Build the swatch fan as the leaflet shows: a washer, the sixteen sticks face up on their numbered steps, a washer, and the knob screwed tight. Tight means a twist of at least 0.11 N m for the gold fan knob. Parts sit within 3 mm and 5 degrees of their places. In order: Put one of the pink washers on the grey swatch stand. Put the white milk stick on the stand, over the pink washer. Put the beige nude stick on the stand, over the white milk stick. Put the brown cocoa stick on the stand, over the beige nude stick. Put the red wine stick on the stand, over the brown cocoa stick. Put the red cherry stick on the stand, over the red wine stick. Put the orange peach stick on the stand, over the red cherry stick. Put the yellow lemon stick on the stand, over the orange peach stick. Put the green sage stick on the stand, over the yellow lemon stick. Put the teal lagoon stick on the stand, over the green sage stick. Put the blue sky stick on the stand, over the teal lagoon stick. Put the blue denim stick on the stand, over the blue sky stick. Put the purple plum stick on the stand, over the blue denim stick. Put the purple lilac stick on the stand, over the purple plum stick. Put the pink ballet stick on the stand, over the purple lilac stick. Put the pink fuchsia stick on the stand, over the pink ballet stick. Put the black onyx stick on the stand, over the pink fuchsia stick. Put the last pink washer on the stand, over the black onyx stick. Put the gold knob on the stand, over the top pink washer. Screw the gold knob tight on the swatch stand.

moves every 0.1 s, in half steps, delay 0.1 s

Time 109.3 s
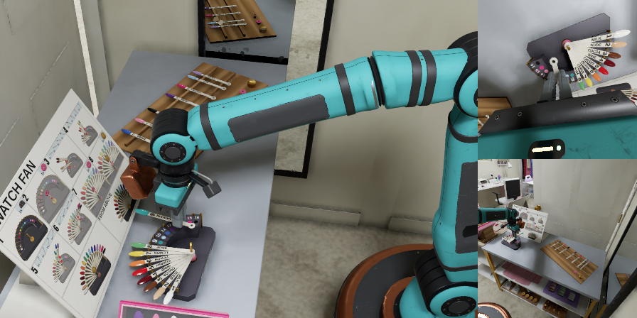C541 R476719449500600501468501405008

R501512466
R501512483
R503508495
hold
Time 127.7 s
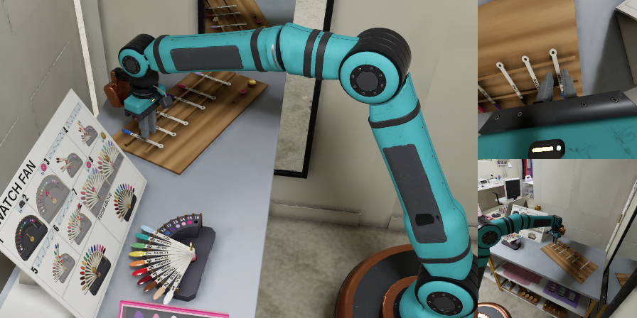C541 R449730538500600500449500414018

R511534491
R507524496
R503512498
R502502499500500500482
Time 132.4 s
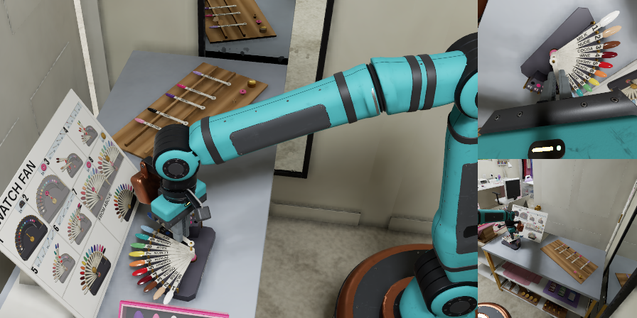C541 R477725446500600500435500424008

R502524499
hold
hold
hold
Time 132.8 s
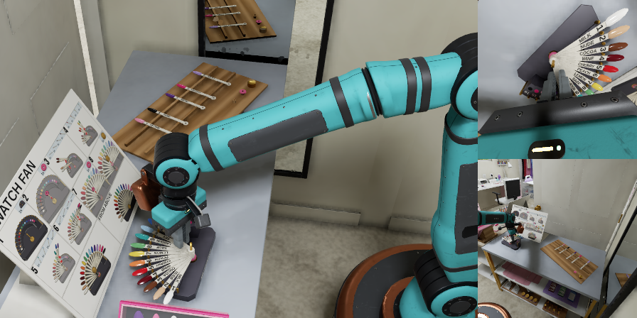C541 R477729446500600500435500424008

R503498500500500500510
R503498500500500500507
hold
hold
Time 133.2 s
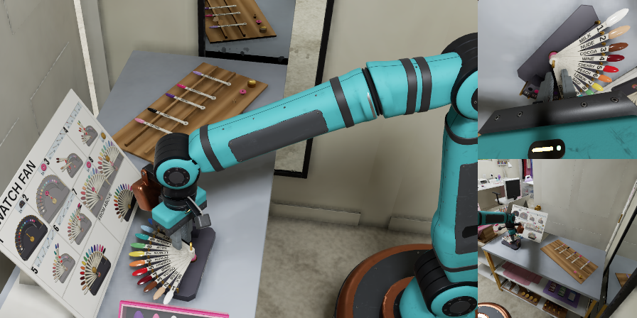C541 R477729446500600500435500424015

R500488500
R500474500
R501456507
R501442517
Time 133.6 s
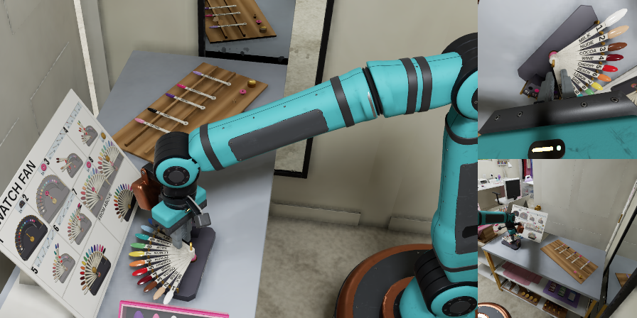C541 R477727446500600500435500424015

R502444546500500500503
R499460582
R499480619500498500500
R498494643500496500500
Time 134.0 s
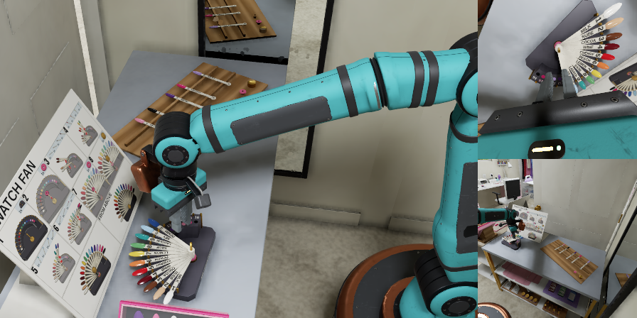C541 R477719454500600500435500424018

R498498656
R498498660501494502500
R497498660501494502500
R498498659503492500500
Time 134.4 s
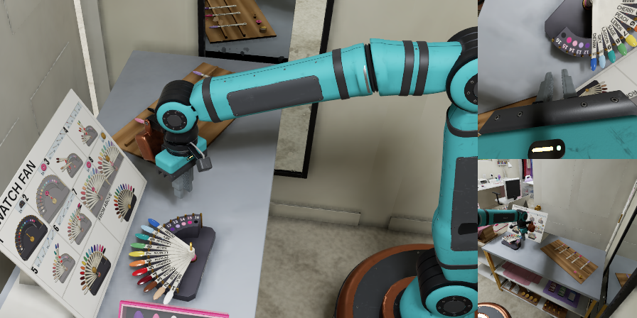C541 R476719477500600499437499422018

R499498659502492499500
R498496661503492500500
R496498661503492500500
R496498660503492500500
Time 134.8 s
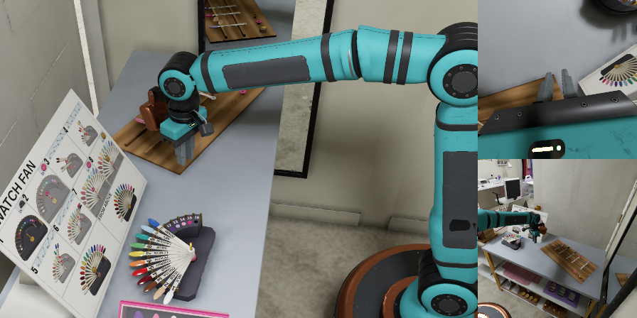C541 R475719504500600499441499420018

R497498660
R498498660502494499500
R498498659502492499500
R497498659503492501500
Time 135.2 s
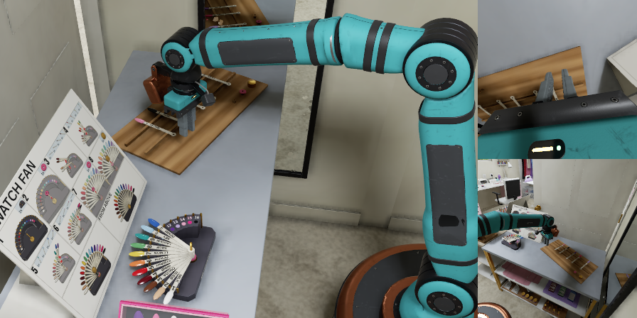C541 R475719531500600499444499417018

R498498660501492502500
R498496660501494502500
R498500655
R498504649502496499500
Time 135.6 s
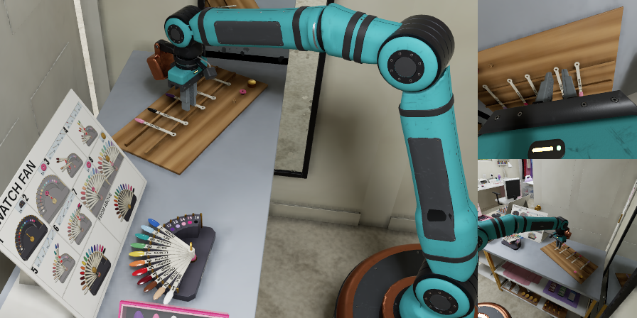C541 R474719561500600499448499415018

R498516623
R499532587
R500544547
R501546518
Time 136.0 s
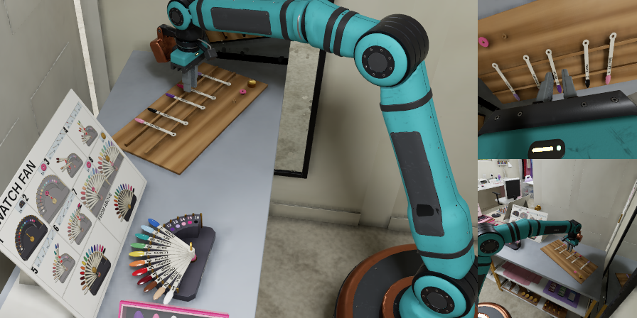C541 R473721580500600499449499414018

R502534503
R502518499
hold
R502498499
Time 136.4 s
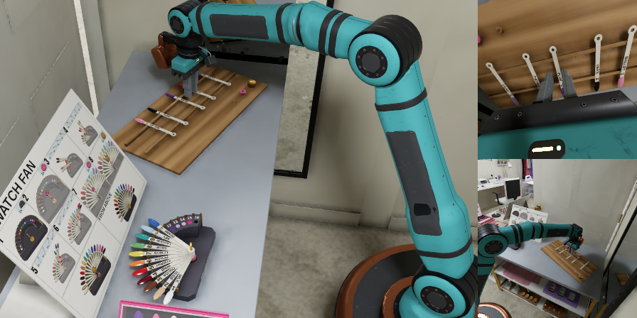C541 R473728583500600500449500414018

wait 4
R502496496
hold
hold
hold
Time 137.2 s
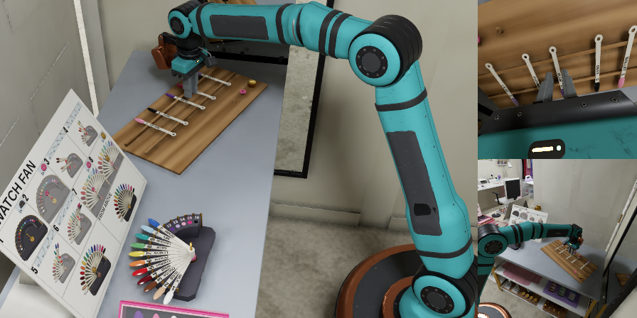C541 R473728582500600500449500414018

hold
R507506496
R512514493
R517530490
R515538491
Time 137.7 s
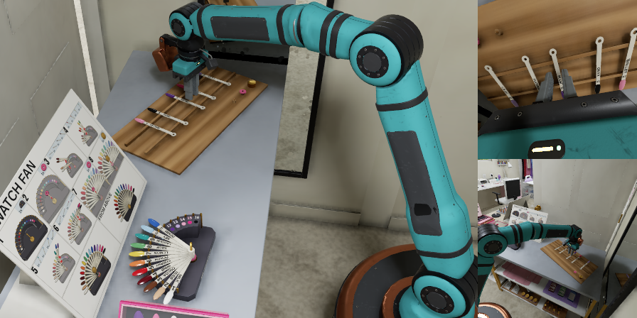C541 R474730582500600500449500414018

R511534491
R506524494
R503510498
R502504499501500502482
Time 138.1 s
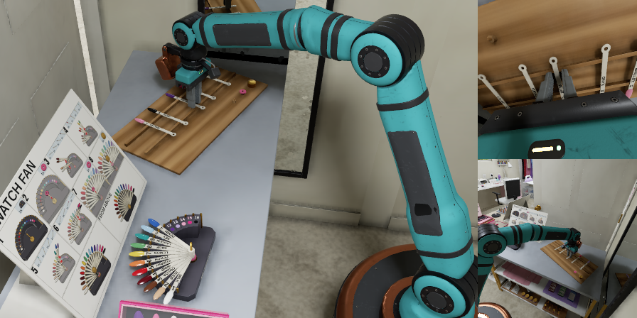C541 R476736581500600500449500414018

hold
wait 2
R502496499
R502484499
R502464496500500500500
